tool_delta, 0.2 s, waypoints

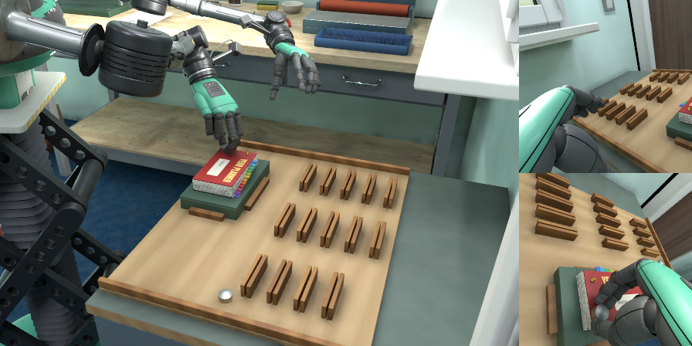R -73 494 943, 1 100 -3, 57 -3 -82, 16, tips 15 31 125, 24 62 125, 6 64 126, -10 41 60, -21 40 55. L 65 443 1108, -11 78 -62, -59 45 67, 96, tips 15 12 123, 21 -106 124, 4 -106 125, -13 -107 122, -28 -104 102. Base. Camera 580, 0 52 86, 100 0 0

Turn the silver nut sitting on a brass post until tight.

R500500501500500500497t500502500i500500500m500498499r500499502l500500502 L501500500 B500500500
